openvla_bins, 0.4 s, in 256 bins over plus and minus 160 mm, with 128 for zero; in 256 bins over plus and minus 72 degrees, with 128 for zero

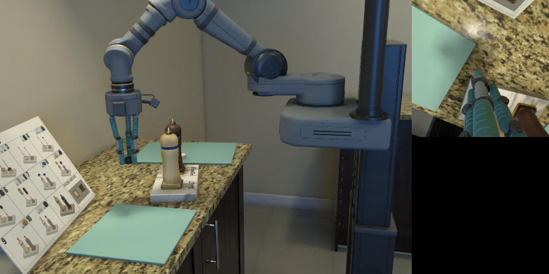R -226 63 1177, 3 96 27, -86 -11 49, 24. Base. Camera 512, -4 -96 -27

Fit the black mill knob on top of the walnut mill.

151 77 173 127 107 122 28 128 128 128
